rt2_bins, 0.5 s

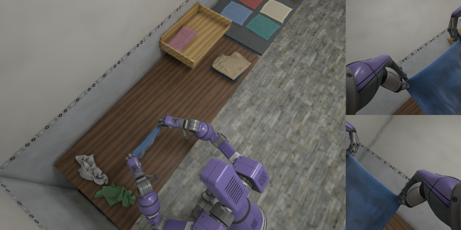R 655 -125 330, 59 24 -77, 71 30 64, 0, tips 15 39 125, 20 55 127, 4 52 126, -12 47 122. L 654 145 330, 59 -24 -77, -71 29 -64, 0, tips 18 -38 125, 24 -54 126, 5 -53 126, -13 -47 121. Base. Camera 311 231 1583, 24 -33 -91, -79 -62 2

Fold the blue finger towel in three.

0 91 128 92 121 145 127 255 128 128 128 128 128 128 128 128 128 128 128 128 92 128 92 136 144 129 255 128 128 128 128 128 128 128 128 128 128 128 128 128 128 128
